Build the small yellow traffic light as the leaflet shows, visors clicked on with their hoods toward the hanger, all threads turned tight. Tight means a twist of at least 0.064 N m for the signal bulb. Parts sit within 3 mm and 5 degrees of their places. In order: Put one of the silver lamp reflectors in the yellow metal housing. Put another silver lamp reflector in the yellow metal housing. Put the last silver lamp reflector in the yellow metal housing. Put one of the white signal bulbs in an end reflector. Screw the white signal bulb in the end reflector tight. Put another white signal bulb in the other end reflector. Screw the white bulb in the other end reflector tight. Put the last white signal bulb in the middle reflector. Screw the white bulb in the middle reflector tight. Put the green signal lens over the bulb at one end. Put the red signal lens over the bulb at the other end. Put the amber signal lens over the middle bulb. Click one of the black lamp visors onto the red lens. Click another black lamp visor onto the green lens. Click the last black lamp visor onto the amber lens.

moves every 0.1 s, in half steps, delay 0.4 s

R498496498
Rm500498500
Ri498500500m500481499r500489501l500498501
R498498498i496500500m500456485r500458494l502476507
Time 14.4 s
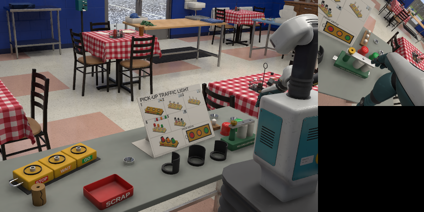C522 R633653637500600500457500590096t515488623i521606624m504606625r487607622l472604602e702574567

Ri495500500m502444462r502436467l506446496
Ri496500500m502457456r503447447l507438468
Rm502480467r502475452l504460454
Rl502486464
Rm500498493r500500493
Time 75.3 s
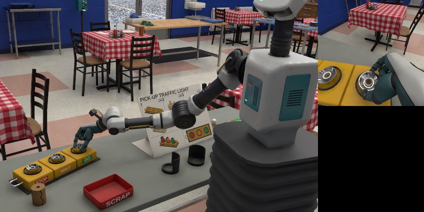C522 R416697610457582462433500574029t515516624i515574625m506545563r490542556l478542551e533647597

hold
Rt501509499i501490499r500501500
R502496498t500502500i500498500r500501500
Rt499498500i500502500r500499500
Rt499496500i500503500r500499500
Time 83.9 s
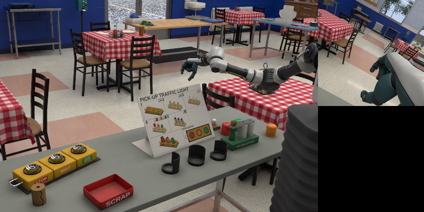C522 R546645730470595509436473572031t515514624i515577625m506543574r490541566l478539560e653629695

R540618496495466489500t500501500i500501500
R539612492497472494500
R538598494498478498500
R534578496498484500500
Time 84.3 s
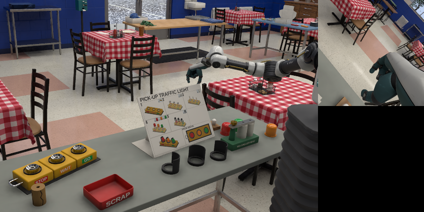C522 R557658739495600504417494555028t515516624i515575625m506543574r490541566l478539560e657623700

R526552497498488500500
R520532496
R510514497500496500500
hold
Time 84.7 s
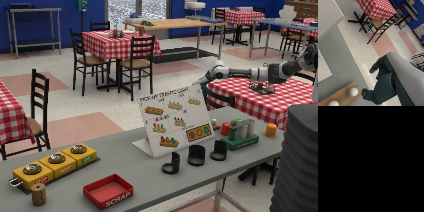C522 R565683738500600500406500535027t515517624i515576625m506543574r490541566l478539560e663627699

hold
R502496496
hold
hold
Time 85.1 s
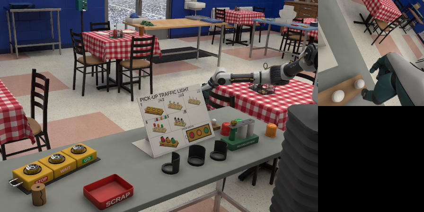C522 R569690738500600500405500531027t515517624i515576625m506543574r490541566l478539560e665628699

hold
R502510498
R502526500
R502540500
R500544498502502502500
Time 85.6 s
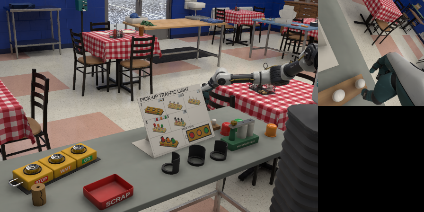C522 R569690738500600500405500531027t515517624i515576625m506543574r490541566l478539560e665628698

R500540496
R502532496
R502516498
hold
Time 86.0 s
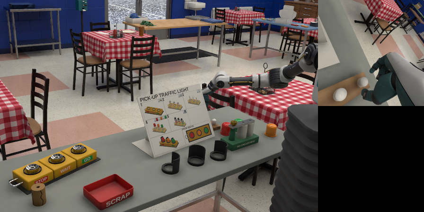C522 R569696739500600500405500531027t515517624i515576625m506543574r490541566l478539560e663631696

hold
hold
hold
Rt500505500i500494500
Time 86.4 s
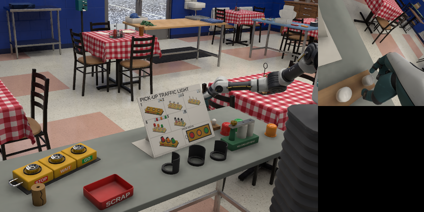C522 R569702738500600500405499532027t515517624i515576625m506543574r490541566l478539560e660636692

Rt500511500i500488500
Rt500511500i500488500
Rt500510500i500489500
Rt500508500i500495500
Rt500499500i500497499
Rt500503499i501493498m500500499r500500499l500501499
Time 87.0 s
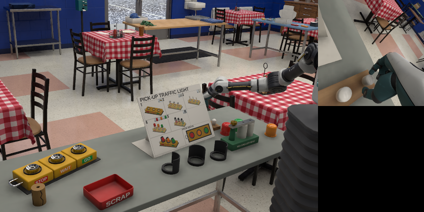C522 R569702738500600500405499532014t515526624i515566625m506543574r490541566l478539560e660636692

Rt501507497i502489496m500500497r500500497l501500497
R502492496t501511497l501501497
R500470496t501513497i502489497m500500497r500500497
R500442498m500500497r500500497l501501498
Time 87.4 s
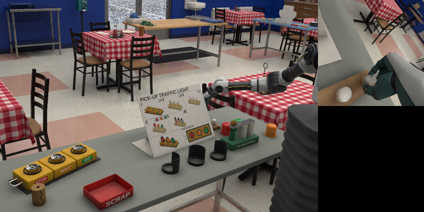C522 R569702738500600500405499532012t515527625i515564626m506543574r490541566l478539560e660636692

R491410493507504505500m500500497l500500498
R482390486513508513500t501511497m500500497r500500497l500500498
R471378475520512520500
R462376470525514525500m500500497r500501497l500501498
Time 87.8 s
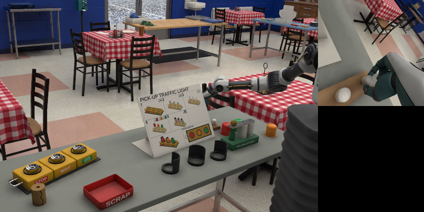C522 R568699738500600500405499532011t515528624i516563625m506544571r490541563l479540556e661635693

R456376467529516527500
R454378469529518527500
R452378471529518527500m500500497r499501498l500501498
R454382471531518525500
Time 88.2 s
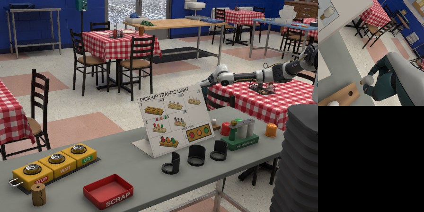C522 R563675735488598514409484537010t515528624i516563625m507544567r490541559l479540554e670624702

R459390472529516523500
R463402476526514519500m500501499r500501499
R470422481522512516500
R476442485515510512500
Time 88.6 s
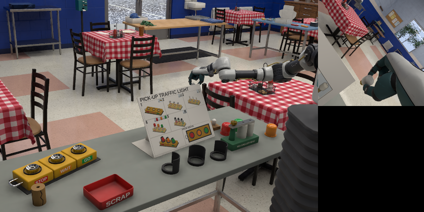C522 R553650731474589536419460542010t515528624i516563625m507544564r490542557l478541552e665628699

R487466491509506507500
hold
R502496498
hold
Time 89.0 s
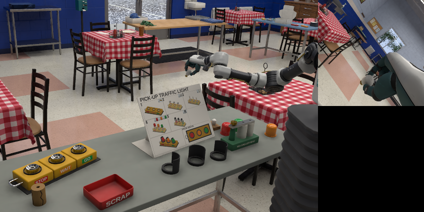C522 R547635728469580551427446541011t515528624i516563625m507545563r490543556l478542551e657635692

hold
B502501502
B508504507
B518508514
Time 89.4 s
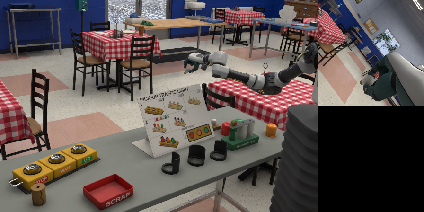C522 R545633727468578553429443541011t515528624i516563625m507545563r490543556l478542551e654637688

B527513521
B534517527
B539520532
B543522535
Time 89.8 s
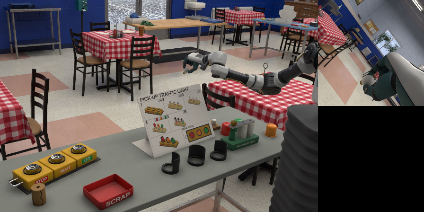C522 R543632725467578553428443540011t515528624i516563625m507545563r490543556l478542551e651637687

B545523536
B544523536
B541522534
B538520531
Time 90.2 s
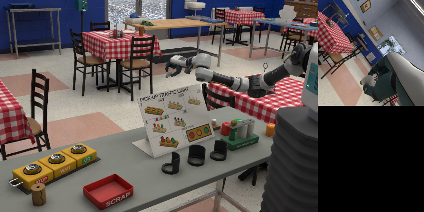C522 R515633702463579550425443534011t515528624i516563625m507545563r490543556l478542551e630638676

B531515526
B524511520
B515507513
B506503505
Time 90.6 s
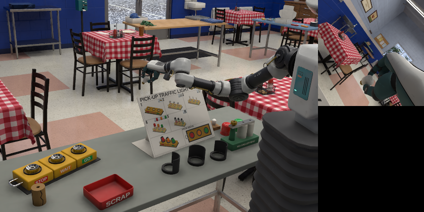C522 R486633672458579546422443525011t515528624i516563625m507545563r490543556l478542551e603637658

R508494503 B505500504
B511498508
B520496514
B528494520
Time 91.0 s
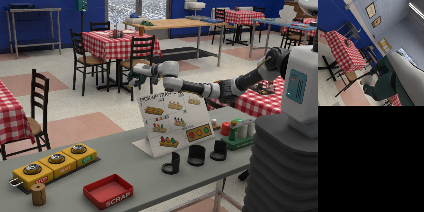C522 R473633656456579543420443521011t515528624i516563625m507545563r490543556l478542551e588636648

B535493525
B541493529
B545493532
B545492533
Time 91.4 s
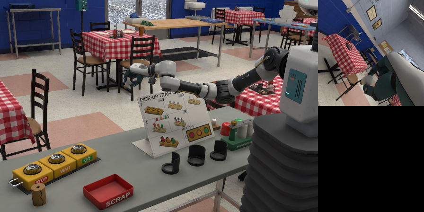C522 R463632650454578541420443518011t515528624i516563625m507545563r490543556l478542551e576637643

Rt502511498 B545492533
B544492532
B542493530
B538493528
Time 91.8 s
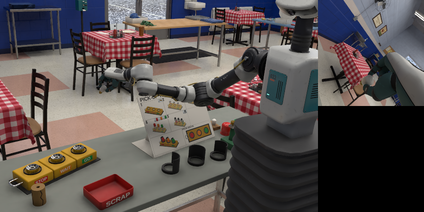C522 R435633628450579537418443511011t515528624i516563625m507545563r490543556l478542551e550637633

B531495523
B524496518
B516497512
B508498506
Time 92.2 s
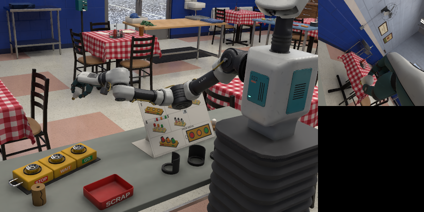C522 R411633605447579533418444503011t516528625i516563625m507545563r490543556l478542551e525637621

hold
hold
hold
hold
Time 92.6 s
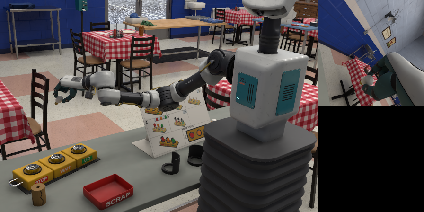C522 R401633595446579530418443500011t516528625i516563625m507545563r490543556l478542551e515636616

hold
hold
hold
hold
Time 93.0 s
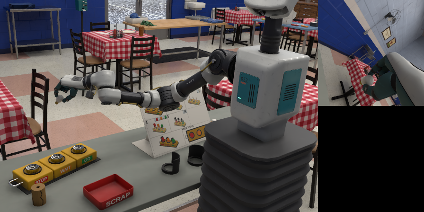C522 R402632595446578530418443500011t516528625i516563625m507545563r490543556l478542551e515637615

R499518494495502492500
R495546491490502481500
R490578483485504470500
R486598479480506464500
